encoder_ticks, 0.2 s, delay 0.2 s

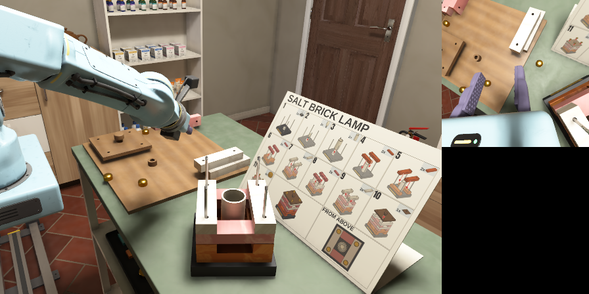R joints 93 59 73 127 -31 15 124, 471 -186 206, 62 45 -64, 59 -81 0, 49. Torso joints 574. Base. Camera 119 -842 544, 51 73 -46, 83 -56 2
3106,2714,2873,3490,1694,2224,3460,49,574,0,0,2048

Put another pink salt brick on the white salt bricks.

2888,2576,2729,3591,1873,1904,3630,49,574,0,0,2048
